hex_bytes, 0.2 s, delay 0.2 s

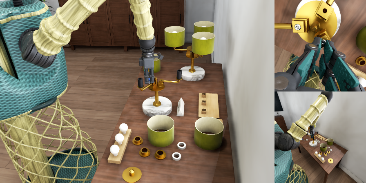R 14 716 1246, 0 100 0, 4 0 -100, 9. Base. Camera 937, -4 53 84, 100 7 0

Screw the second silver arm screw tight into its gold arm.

8127A68007ED802CD9FEF800800800
